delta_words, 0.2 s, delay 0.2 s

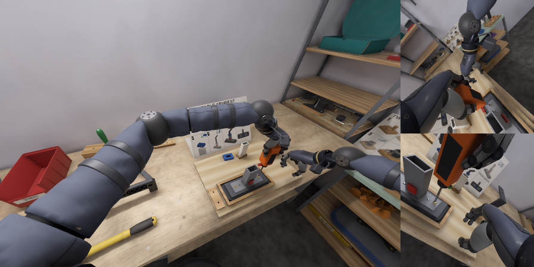R 409 527 353, 0 100 0, -39 0 92, 38, tips 15 20 124, 24 73 126, 6 74 125, -10 40 66, -21 39 60. L 284 407 349, 1 100 2, -98 1 -21, 35, tips 16 -20 125, 22 -70 125, 5 -71 125, -12 -70 122, -28 -67 109. Base. Head 7 41. Camera 647, 0 66 75, 100 0 0

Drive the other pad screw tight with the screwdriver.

R away 1 close 1t500501500i500500500m501500500r500500500l500500500 L left 1 down 5 tipaway 0 close 15t503456481i498525491m501513495r501507498l500500500 B500500500
